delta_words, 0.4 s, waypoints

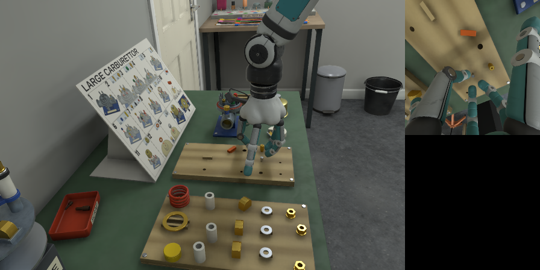R 117 438 646, 0 100 0, 99 0 -11, 23, tips 0 -20 147, 112 -36 130, 12 16 146, -12 15 146, -113 -36 129. Base. Camera 492, -4 51 86, 100 7 0

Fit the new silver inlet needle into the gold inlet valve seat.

R right 1 down 26 tipaway 0 close 1t500500500i503499497m500499500r500500500l500500500 B500500500
